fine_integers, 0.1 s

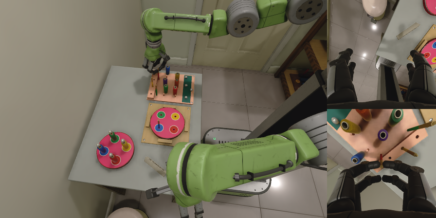R 575 -202 62, 0 0 -100, 65 76 0, 3, tips 18 -9 131, 18 10 131, -18 8 131, -18 -8 131. L 426 330 164, -1 0 -100, 37 -93 0, 126, tips 18 74 147, 18 -74 147, -18 -74 147, -18 74 147. Base. Camera 468 393 696, 6 -51 -86, -99 -11 -1
57478,-20203,6207,-10873,-29457,-14,329,1843,-932,13125,1842,996,13109,-1842,813,13063,-1842,-832,13075,42591,33048,16435,-30827,-5878,90,12610,1842,7400,14658,1842,-7408,14653,-1842,-7408,14653,-1842,7408,14654,0,0,0

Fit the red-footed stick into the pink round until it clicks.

57430,-20220,6274,-10874,-29458,-16,0,1843,-731,12873,1842,499,12759,-1842,119,12765,-1842,-89,12777,42581,33046,16439,-30831,-5880,90,12610,1842,7402,14656,1842,-7410,14652,-1842,-7410,14652,-1842,7410,14652,10,-1,0
